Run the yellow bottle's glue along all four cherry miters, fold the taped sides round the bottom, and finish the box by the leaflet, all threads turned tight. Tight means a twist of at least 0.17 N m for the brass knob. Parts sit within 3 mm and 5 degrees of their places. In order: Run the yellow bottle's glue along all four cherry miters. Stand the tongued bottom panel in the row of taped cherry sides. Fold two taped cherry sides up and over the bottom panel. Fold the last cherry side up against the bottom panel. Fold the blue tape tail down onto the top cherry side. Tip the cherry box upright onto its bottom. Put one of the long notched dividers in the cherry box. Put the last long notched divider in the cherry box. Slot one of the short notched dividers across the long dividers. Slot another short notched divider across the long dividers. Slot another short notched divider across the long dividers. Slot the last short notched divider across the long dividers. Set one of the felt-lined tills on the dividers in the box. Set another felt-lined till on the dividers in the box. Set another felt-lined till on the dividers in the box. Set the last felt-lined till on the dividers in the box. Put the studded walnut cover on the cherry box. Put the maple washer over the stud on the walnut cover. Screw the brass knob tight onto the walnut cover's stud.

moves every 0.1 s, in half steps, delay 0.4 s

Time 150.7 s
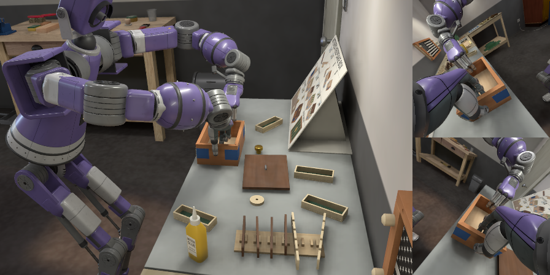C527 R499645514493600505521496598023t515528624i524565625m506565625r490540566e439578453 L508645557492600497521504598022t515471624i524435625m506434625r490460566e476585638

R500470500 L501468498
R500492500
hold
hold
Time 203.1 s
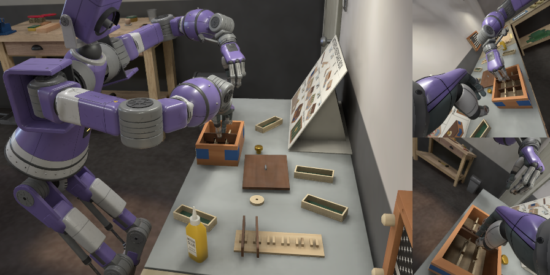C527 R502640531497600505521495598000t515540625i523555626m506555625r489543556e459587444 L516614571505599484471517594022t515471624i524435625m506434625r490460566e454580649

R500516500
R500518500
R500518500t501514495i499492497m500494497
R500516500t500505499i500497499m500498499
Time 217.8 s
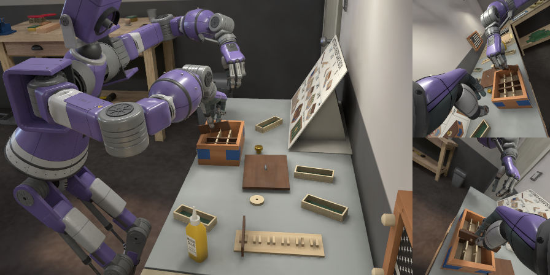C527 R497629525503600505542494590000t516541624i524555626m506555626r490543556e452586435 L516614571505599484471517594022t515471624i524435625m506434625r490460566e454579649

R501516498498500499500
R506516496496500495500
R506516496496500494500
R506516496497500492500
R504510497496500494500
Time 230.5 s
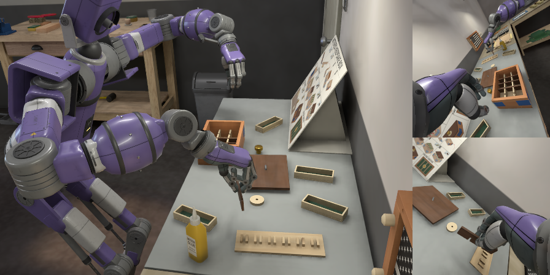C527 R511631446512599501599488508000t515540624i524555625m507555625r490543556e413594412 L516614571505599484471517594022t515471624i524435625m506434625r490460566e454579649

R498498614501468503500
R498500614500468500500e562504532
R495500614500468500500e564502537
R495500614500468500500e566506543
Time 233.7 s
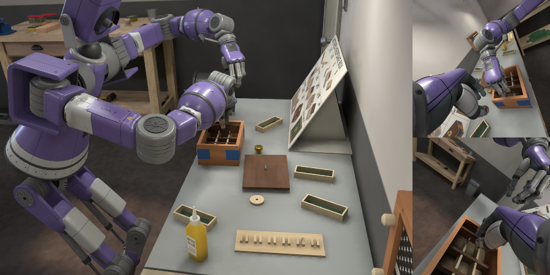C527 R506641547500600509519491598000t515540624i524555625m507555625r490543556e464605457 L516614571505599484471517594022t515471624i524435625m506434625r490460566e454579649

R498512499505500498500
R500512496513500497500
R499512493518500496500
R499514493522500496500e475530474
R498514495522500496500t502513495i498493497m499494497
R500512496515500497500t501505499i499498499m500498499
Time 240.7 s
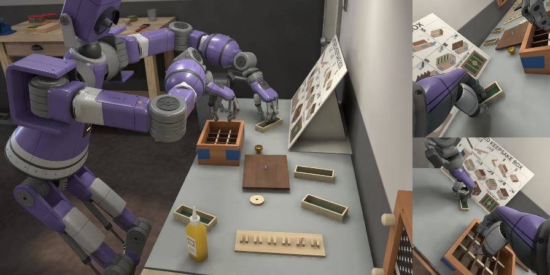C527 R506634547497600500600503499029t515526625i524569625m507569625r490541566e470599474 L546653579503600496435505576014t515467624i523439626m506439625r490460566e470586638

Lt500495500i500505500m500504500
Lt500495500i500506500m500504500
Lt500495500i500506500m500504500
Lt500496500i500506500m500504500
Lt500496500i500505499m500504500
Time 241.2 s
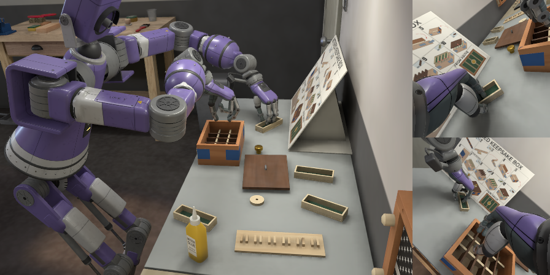C527 R506634547497600500600503499029t515526625i524569625m507569625r490541566e470599474 L546654579503600496435505576013t515467624i523439626m506439625r490460566e470586638

Lt500501500i500501499m500505500
Lt501495498i499504498m500501499
Lt501488496i499506498m500503498r500500498
Lt502481493i498509497m500505496r500500497
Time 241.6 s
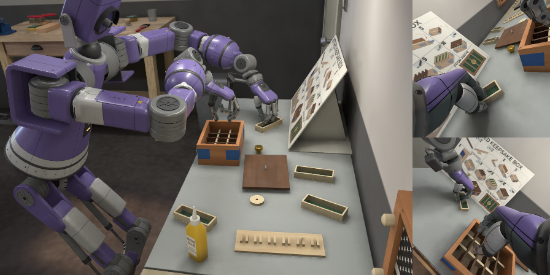C527 R506634547497600500600503499029t515526625i524569625m507569625r490541566e470599474 L546654579504600496435505576002t515462625i524445626m506444625r490460566e470586638

Lt502481493i498509497m500507496
L501490498m499507496r500500497
L501476498r500500497
L500450500
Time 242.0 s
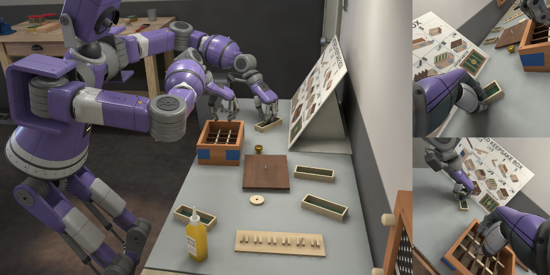C527 R506634547497600500600503499029t515526625i524569625m507569625r490541566e470599474 L546654579503600496435505576001t515462624i524447625m506446625r490460565e470586638

L500436500r500500497
L500450500
hold
Li498509496r500499498
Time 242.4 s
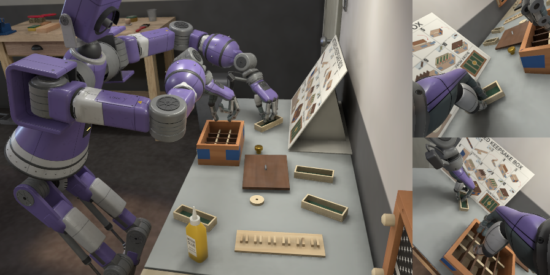C527 R506634547497600500600503499029t515526625i524569625m507569625r490541566e470599474 L546652579503600496435505576000t515461624i524447626m506446625r490460561e469585638

hold
R498498495500498500500 L496496495500502500500
R493486465502484496500 L478470473500514500500r500499499
R490474432504470493500e475490404 L458442447498528499500
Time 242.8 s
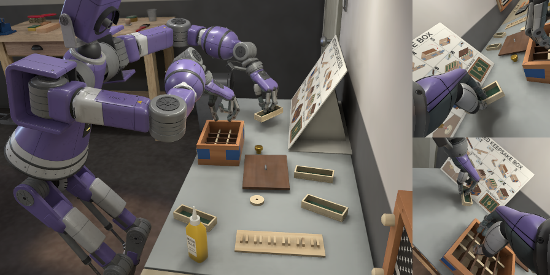C527 R506634547497600500600503499029t515526625i524569625m507569625r490541566e470599474 L546643579504600496435505576000t515461624i524447626m506446625r490460559e468583639

R487468412505464491500e461488383 L444432430498536499500e502476496
R486468409505462491500e448492383 L436440424500538500500r499499499e506474492
R487468412505462491500e438494389 L434460419500538500500e512482486
R488470415504462493500e430494396 L433482416498536499500e516492481
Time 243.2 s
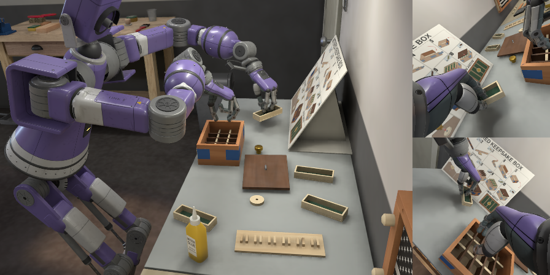C527 R505633545498600500600502504029t515526625i524569625m507569625r490541566e469599470 L544641577503600496438505579000t515461624i525448625m506446625r490458557e468582639

R487470412504462493500e424492407 L429496412498538499500e521496477
R488468413504462493500e420490416 L428498413498536499500e525496473
R487468412505462491500e414490422 L426502412498536499500e529496465
R487468412505462491500 L429500412498536499500e533496458
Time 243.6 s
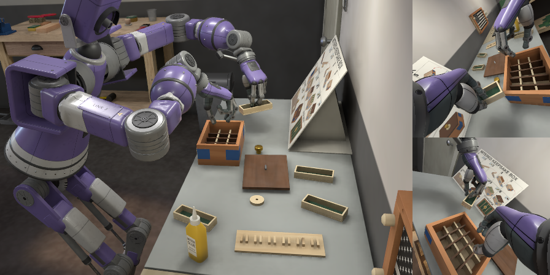C527 R503626526505600503595495530029t515526625i524569625m507569625r490541566e459597446 L531628561503600495461506592000t515461624i525448625m506446625r489457556e469578637

R487470412502462492500i500499500 L429502414498536499500e535496453
R490472418502466492500 L433508421498534499500
R493482449503478495500 L452522444500524500500
R498494483 L477534470500512500500
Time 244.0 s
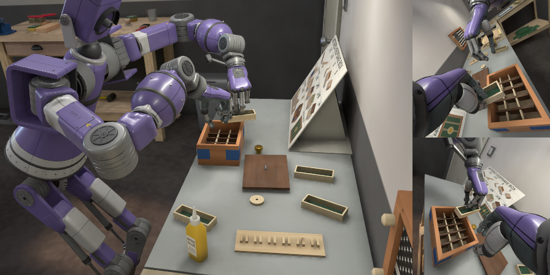C527 R501619508509599508582488555029t515526625i524569625m507569625r490541566e442595427 L516628542503600493487507599000t515461624i525448625m506446625r489457556e474577632

L493526492
L500510500
hold
hold
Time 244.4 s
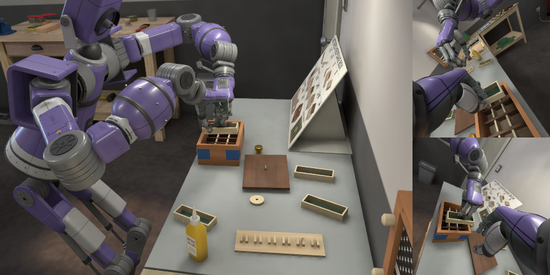C527 R499614493512598513567482572028t515525625i524568625m507569625r490541566e429594418 L503630526502600493510507599000t515461624i525448625m506446625r489457556e481577622

R500500500 L500504500498496499500t504482493i497509497m500508496
L500508500499492497500
L500510500
L498510499
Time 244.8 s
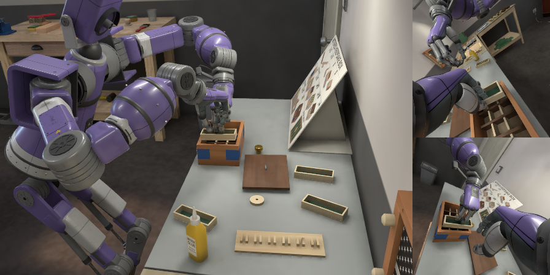C527 R499614493512598513567482572028t515525625i524568625m507569625r490541566e429594418 L502633525502600492512507599000t515461624i525448625m506446625r489457556e482578621

L496510500
L496508500
L497508501
L500512500
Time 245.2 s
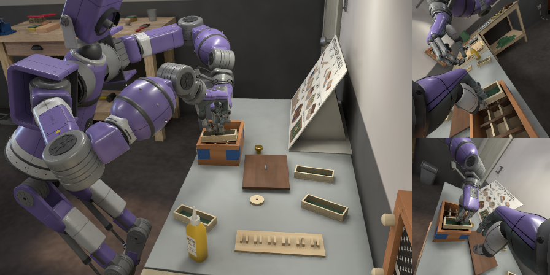C527 R499614493512598513567482572028t515525625i524568625m507569625r490541566e429594418 L503635525503600492509508599000t515461624i524448626m507446625r489457556e482578622

L503518499501500503500
L504522497501500507500
L503522499502500510500
L503520499e505504491
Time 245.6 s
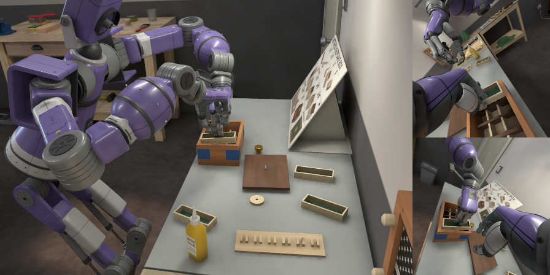C527 R499614493512598513567482572028t515525625i524568625m507569625r490541566e429594418 L502637525503600492509508599000t515461624i524448626m507446625r489457556e482579622

L501516498501500503500
L502512496
hold
L500502500
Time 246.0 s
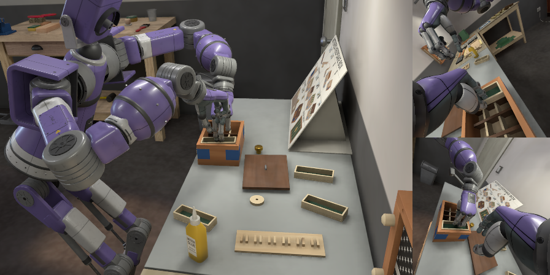C527 R499614493512598513567483572028t515525625i524568625m507569625r490541566e429594418 L502641525499600493508507599000t515461624i524448626m507446625r489457556e483582620

hold
hold
Lt502491497i498505498m500504498
Lt500501500i500501500m500501500
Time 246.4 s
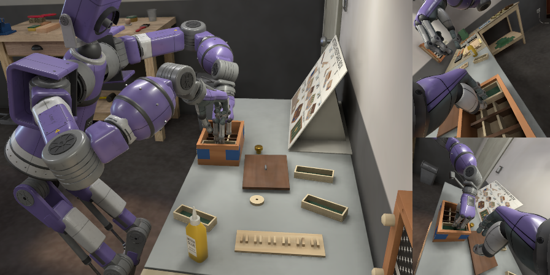C527 R499614493512598513567482572028t515525625i524568625m507569625r490541566e428594418 L502643524498600493508507599000t515461624i524448626m507446625r489457556e483582619

Li500499500m500499500
Lt500501500i500498500m500498500
Lt500501500i500497500m500497500
Lt500502500i500497500m500497500
Lt500506500i500492500m500495500r500501504
Lt500504500i500494499r500501505
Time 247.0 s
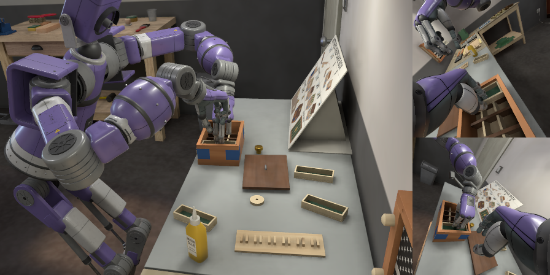C527 R499614493512598513567482572028t515525625i524568625m507569625r490541566e428594418 L502643524498600493508507599002t515463625i524447626m507445625r489457556e483582619

Lr501501505
Lr501501505
R494514481499496502500t500506500i500496500m500495500 L500496500r501501505
R483538446496494503500 L500488500r500501504
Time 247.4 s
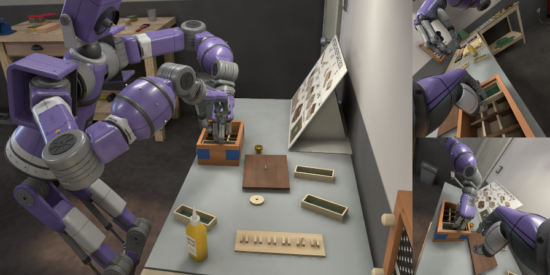C527 R499614493512598513567482572028t515525625i524568625m507569625r490541566e428594418 L502643524498600493508507599010t515466625i524441626m507440625r489458557e483582619

R474554419494492504500t500506500i500496500m500495500 L501472498r500501503
R470560410493490505500t500502499i500499500m500499500 L499452497
R470560410493490505500t501506498i500497499m500497499r500500499 L500454500
R472560411495490506500t500501500i500498500m500498500r500499500 L499476502
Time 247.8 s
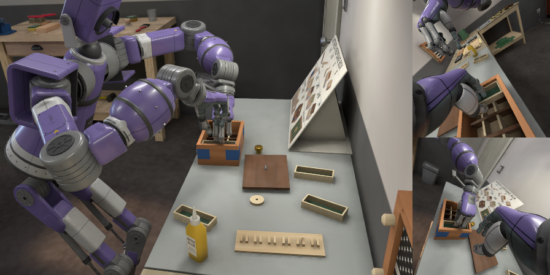C527 R498616490511599513566483574024t515528625i524566625m507567625r490541566e427594417 L502643525498600493508507599014t515467625i524439625m507439625r490459564e483582619

R472560411495490506500t500503500i500499500
R472560411493490505500t500507498i499497499m499497499r500500498 L501500498
R473562421494492504500t500498500i500499500m500499500r500501500
R480566443495494504500
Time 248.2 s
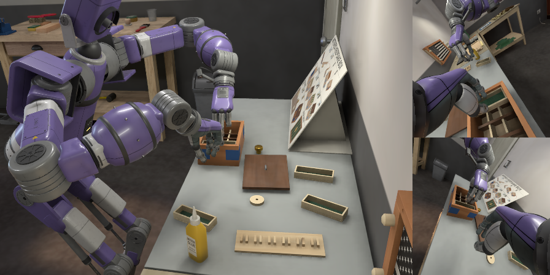C527 R492628471507599509561489579014t515534624i524563625m507563625r490541566e414596413 L502635524498600493508507599014t515468625i524439625m507439625r490460566e483579620

R489554465496496503500m500501501
R496526487r500500501
hold
R500500500
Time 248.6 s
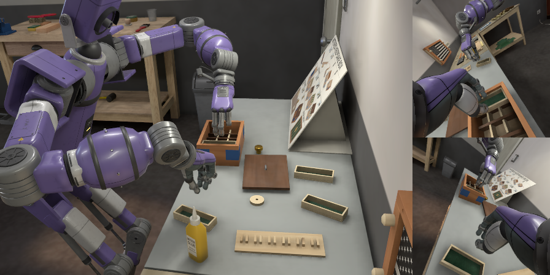C527 R486641454504600505556494583009t515536623i523561625m506560625r490540565e404596411 L502635524498600493508507599014t515468625i524439625m507439625r490460566e483579620

hold
R500510500
R500526500
R500536500
R500534500e506502501
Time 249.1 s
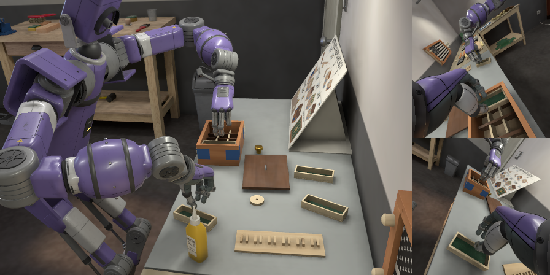C527 R485647451503600504555495583014t515532624i524561625m506561625r490541566e402597411 L502635524498600493508507599014t515468625i524439625m507439625r490460566e483579620

R500522500
R500508500
hold
hold
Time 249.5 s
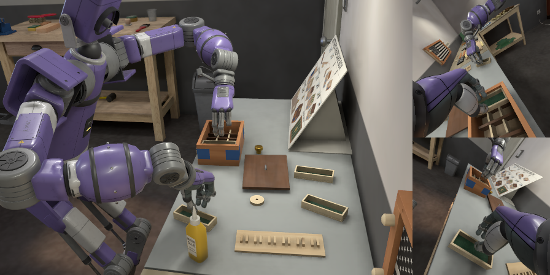C527 R485652451503600504555495583014t515532624i524561625m506561625r490541566e402598411 L502635524498600493508507599014t515468625i524439625m507439625r490460566e483579620

Rt500504500i500496500m500495500
hold
Rt500504500i500496500m500495500
Rt500504500i500496500m500495500
Ri500496500m500495500
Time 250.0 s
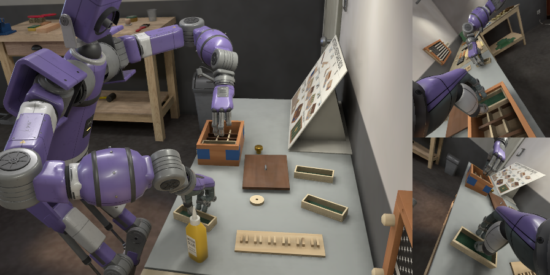C527 R485654451503600504555495583014t515532624i524561625m506561625r490541566e402598411 L502635524498600493508507599014t515468625i524439625m507439625r490460566e483579620

Rt500504500i500496500m500495500
Rt500499500i500495500m500500499
Rt500504499i499499500m500498499
R500502500t501510496i499497498m500495497r500500498
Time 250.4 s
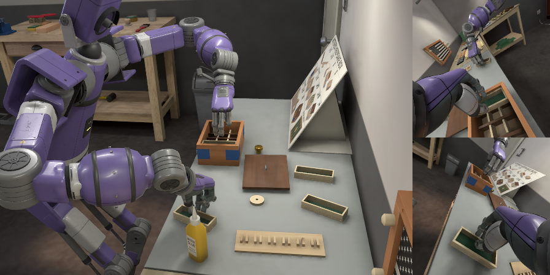C527 R485654451503600504555495583005t515536624i524557625m506556625r490541566e402598411 L502635524498600493508507599014t515468625i524439625m507439625r490460566e483579620

Rt501517494i498495497m499492496r500500497
R500496500t502517494i498493497m499492496
R500484500m499492496r500500497
R500462500r500500497
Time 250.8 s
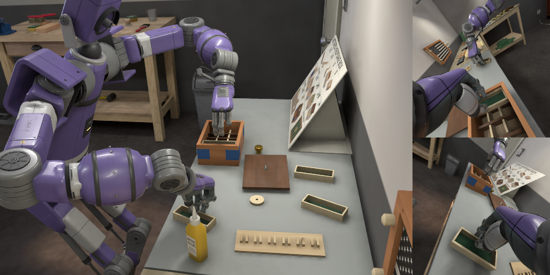C527 R485654451503600504555495583002t515536625i524553626m506554625r490541566e402598411 L502635524498600493508507599014t515468625i524439625m507439625r490460566e483579620

R500440500t501515494i499492497
R500444500r500500497
R500468500
hold
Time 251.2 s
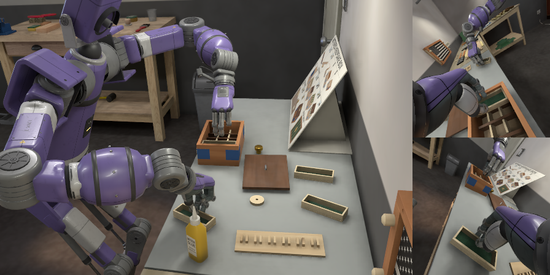C527 R485653451503600504555495583000t515539624i523554625m506553625r490541563e402598411 L502635524498600493508507599014t515468625i524439625m507439625r490460566e483579620

R500500500r500501497
hold
R505486521500496500500 L507498526498494499500
R513464554500490500500 L521496569496484500500e462498561
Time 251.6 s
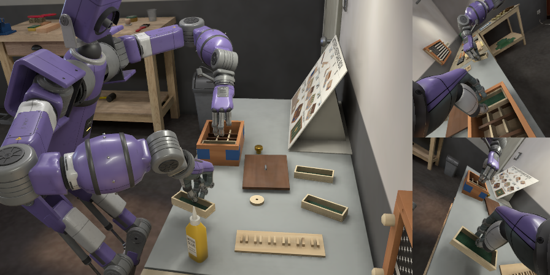C527 R485643451503600504555495583000t515539624i524554625m506553625r490541560e402596410 L502635524498600493508507599014t515468625i524439625m507439625r490460566e483579620

R518448579499486497500r500501499 L531494601494476499500
R521442590499484497500 L534492614494474499500
R520452591499484497500 L534494614494474499500
R523464595499484497500 L534492612494474499500
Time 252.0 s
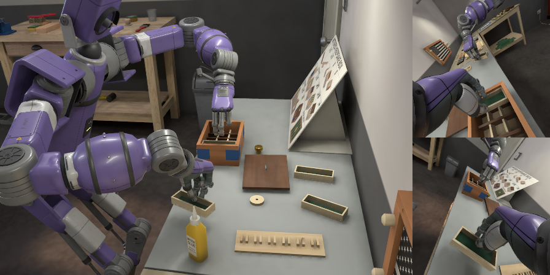C527 R486642452503600504554495584000t515539624i524553625m506553625r490542557e403596411 L503635526498600493507507600014t515468625i524439625m507439625r490460566e482579622

R523478600501484498500 L534492612494472499500
R522490601501486498500e578506531 L533492611494474499500
R524498602501486498500 L525494587496480498500
R524500602499484497500 L514498543498490499500
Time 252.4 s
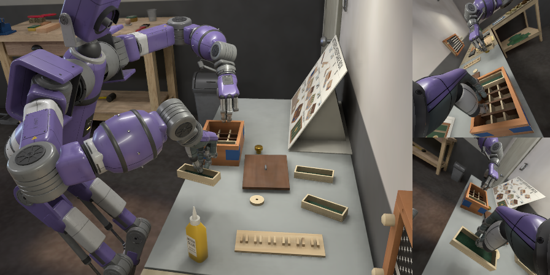C527 R489631470504600504545495589000t515539624i524553625m506553625r490543556e414597413 L509633548501599488489512599014t515468625i524439625m507439625r490460566e468581639

R525500600499484497500
R524500602501484498500
R523500604501486498500e575500563 L498500499
R523500604499486497500e570496565
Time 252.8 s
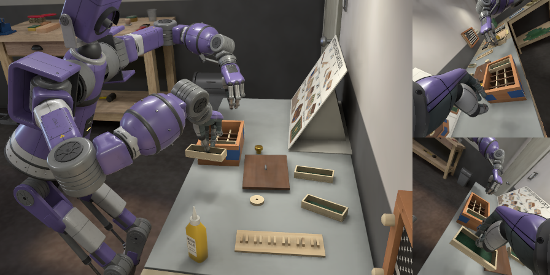C527 R494628491505600504535495594000t515539624i524553625m506553625r490543556e431599420 L515632570504599484471517594014t515468625i524439625m507439625r490460566e454584650

R522502601500486496500e564498571 Le500492500
R523506600500484496500e558502575
R519518582501488498500
R511530544501494498500
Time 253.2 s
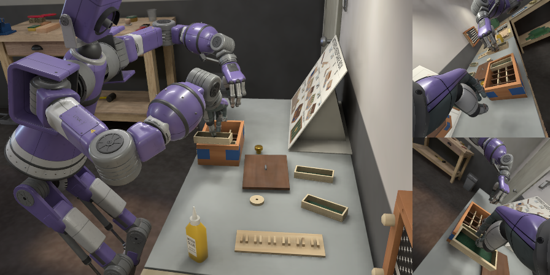C527 R499628513505600504524495597000t515539624i524553625m506553625r490543556e448600432 L516632571505599484470517594014t515468625i524439625m507439625r490460566e453584650

R503530515
hold
hold
R500500500
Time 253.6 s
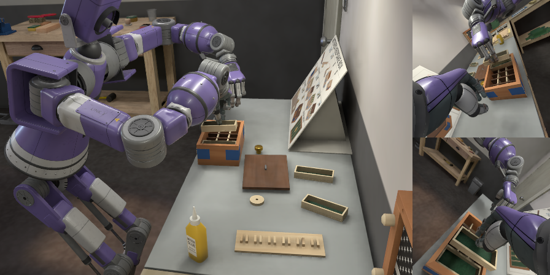C527 R503630533507600504513495599000t515539624i524553625m506553625r490543556e459600447 L516632571505599484470517594014t515468625i524439625m507439625r490460566e453583650

hold
R500502500
R500504500499500502500
R503506499
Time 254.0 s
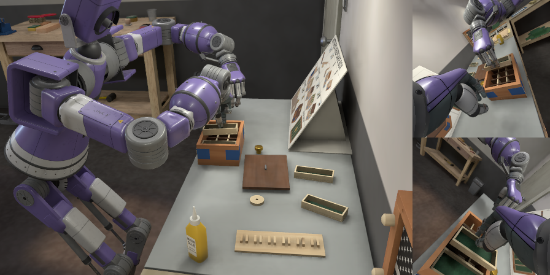C527 R504634535507600505512494599000t515539624i524553625m506553625r490543556e460603449 L516632571505599484470517594014t515468625i524439625m507439625r490460566e453583650

R500508500
R498510499
R496508500
R497508501
R500510500
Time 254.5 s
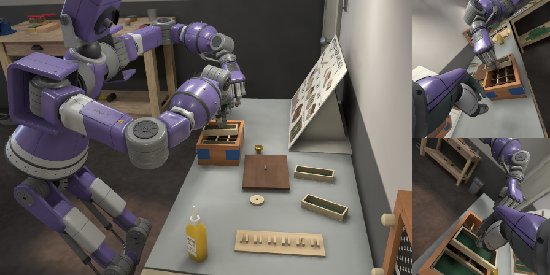C527 R504635535506600504512495599000t515539624i524553625m506553625r490543556e460603449 L516632571505599484470517594014t515468625i524439625m507439625r490460566e453583650

R501516498501500503500
R503520499502500505500
R503522499503500508500
R503522499503500508500
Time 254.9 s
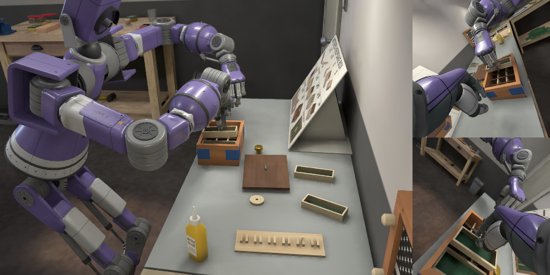C527 R503636535506600504513495599000t515539624i524553625m506553625r490543556e459604449 L516632571505599484470517594014t515468625i524439625m507439625r490460566e453583650

R502520496501500507500
R502514496
R499510497
hold
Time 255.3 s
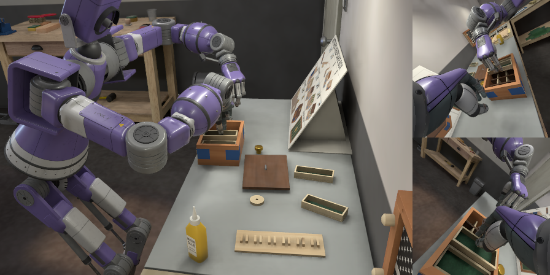C527 R504640535503600505513494599000t515539624i524553625m506553625r490543556e459606450 L516632571505599484470517594014t515468625i524439625m507439625r490460566e453583650

hold
Rt500511496i498494497m500494497
Rt500504499i499498499m500498499
Rt500499500i500501500m500501500
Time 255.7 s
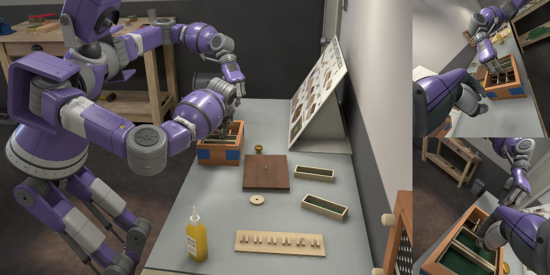C527 R504644534500600506513494599000t515539624i524553625m506553625r490543556e459608450 L516632571505599484470517594014t515468625i524439625m507439625r490460566e453583650

Rt500499500i501501500
Rt500498500i500502500m500502500
Rt500498500i500503500m500502500
Rt500495500i500506500m500507500r500499502
Rr500499505
Rt500497500r500499505
Rr500499506
R500498500r500499505
